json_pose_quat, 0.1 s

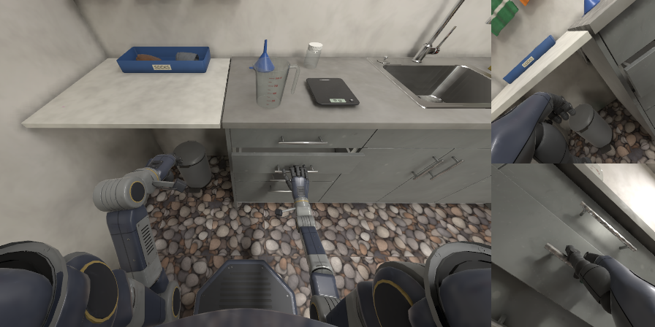R 555 -222 -7, 87 0 -50, 50 0 87, 0, tips 64 96 80, 24 81 106, 5 84 111, -13 79 106, -33 106 101. L 428 239 191, 26 0 -97, -97 0 -26, 70, tips 15 -4 124, 21 -89 125, 4 -89 125, -12 -90 122, -27 -88 109. Base. Head 0 52. Camera 108 0 664, 62 0 -79, 0 -100 0
{"right": {"position": [0.555, -0.222, -0.007], "rotation": [0.353, 0.611, 0.614, 0.353], "gripper": 0.000, "thumb": [0.064, 0.096, 0.080], "index": [0.024, 0.081, 0.106], "middle": [0.005, 0.084, 0.111], "ring": [-0.013, 0.079, 0.106], "little": [-0.033, 0.106, 0.101]}, "left": {"position": [0.428, 0.239, 0.191], "rotation": [0.091, -0.702, 0.700, -0.092], "gripper": 0.070, "thumb": [0.015, -0.004, 0.124], "index": [0.021, -0.089, 0.125], "middle": [0.004, -0.089, 0.125], "ring": [-0.012, -0.090, 0.122], "little": [-0.027, -0.088, 0.109]}, "base": [0.000, 0.000, 0.000], "head": [0.001, 0.906]}

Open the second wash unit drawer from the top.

{"right": {"position": [0.549, -0.222, -0.006], "rotation": [0.355, 0.611, 0.612, 0.356], "index": [0.024, 0.080, 0.105], "ring": [-0.013, 0.078, 0.106]}, "left": {"index": [0.021, -0.090, 0.126], "ring": [-0.013, -0.090, 0.122], "little": [-0.028, -0.091, 0.108]}}
